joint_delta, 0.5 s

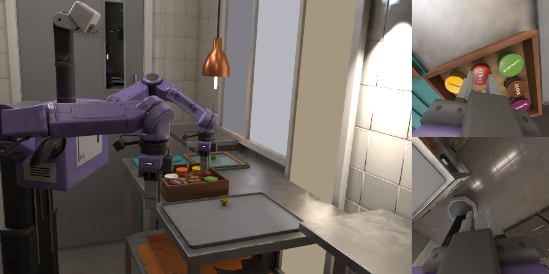R joints 152 66 39 108 -32 -111 64, 453 -354 197, 0 0 -100, 6 -100 0, 32. L joints 136 56 34 108 -47 -82 57, 484 314 75, 1 0 -100, -4 -100 0, 32. Torso joints 766. Base. Camera 695 -1203 561, -13 97 -22, 99 15 4

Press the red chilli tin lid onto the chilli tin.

R495495501496500503497500 L474495496496477531491500
